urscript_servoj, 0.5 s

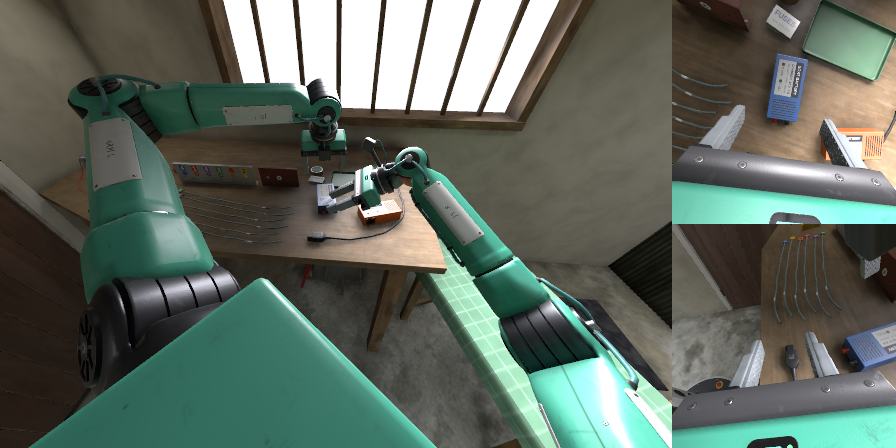R joints 69 -20 -62 60 -77 74 -57, 453 377 151, -52 68 -51, 79 61 0, 50. L joints -37 109 42 112 -95 85 83, 535 491 170, 22 25 -94, 75 -67 0, 92. Torso joints 565. Camera 116 59 510, 53 49 -69, 67 -74 0
servoj([1.2123, -0.3537, -1.0758, 1.0534, -1.3420, 1.2926, -0.9957]) # right
rq_move(138) # right
servoj([-0.6468, 1.8962, 0.7378, 1.9564, -1.6543, 1.4899, 1.4513]) # left
rq_move(42) # left
set_torso([0.565])

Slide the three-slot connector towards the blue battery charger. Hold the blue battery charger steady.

servoj([1.2230, -0.3551, -1.0749, 1.0534, -1.3352, 1.2922, -0.9896]) # right
servoj([-0.6341, 1.9005, 0.7356, 1.9518, -1.6441, 1.4965, 1.4460]) # left
set_torso([0.516])
